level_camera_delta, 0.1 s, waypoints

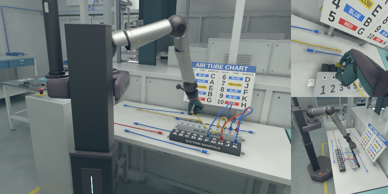R 303 482 1201, -14 99 -4, 75 13 65, 1, tips 17 36 105, 18 58 107, 6 45 62, -10 43 56, -22 42 51. Base. Camera 554, 1 29 96, 100 -2 0

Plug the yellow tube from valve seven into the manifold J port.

R499443465495499492499t501511495i502490495m500500500r500500500l501499500 B499500500
